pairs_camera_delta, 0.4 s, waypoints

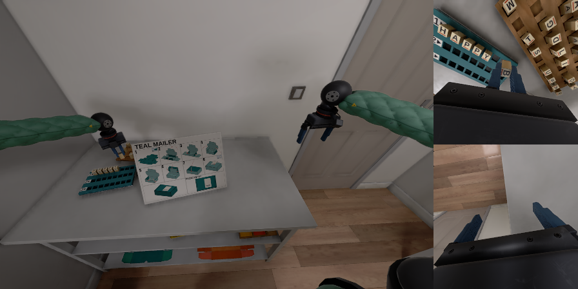R 431 -24 656, 0 78 63, -99 9 -12, 110. L -548 53 823, 0 77 63, 81 -37 45, 19. Base. Camera 1477, 0 -78 -63

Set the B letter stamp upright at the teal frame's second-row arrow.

R: position x=+0 y=+0 z=+0 rotation rx=-0.1 ry=+0.0 rz=+0.0 | L: position x=-53 y=+29 z=-35 rotation rx=+0.1 ry=-19.9 rz=-16.1 grip=-10 | base forward=+0 left=+0 turn_left=+0.0
